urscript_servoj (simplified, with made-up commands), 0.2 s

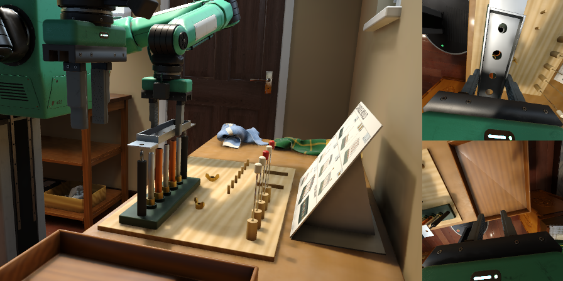R joints 114 80 -101 109 -82 100 -147, 485 -475 295, 0 0 -100, -6 -100 0, 34. L joints 107 8 -105 110 -78 74 8, 428 -70 201, 0 0 -100, 100 1 0, 52. Torso joints 643. Base. Camera 778 -922 387, -26 94 -22, 96 28 4
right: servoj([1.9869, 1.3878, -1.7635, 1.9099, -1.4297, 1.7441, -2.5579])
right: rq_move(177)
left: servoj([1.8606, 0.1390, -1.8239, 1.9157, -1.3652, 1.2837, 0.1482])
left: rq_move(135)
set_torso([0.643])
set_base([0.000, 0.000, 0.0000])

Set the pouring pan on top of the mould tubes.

right: servoj([1.9862, 1.3886, -1.7640, 1.9087, -1.4300, 1.7435, -2.5595])
left: servoj([1.8572, 0.1363, -1.8262, 1.9106, -1.3679, 1.2831, 0.1460])
left: rq_move(158)
set_base([0.000, 0.000, 0.0001])
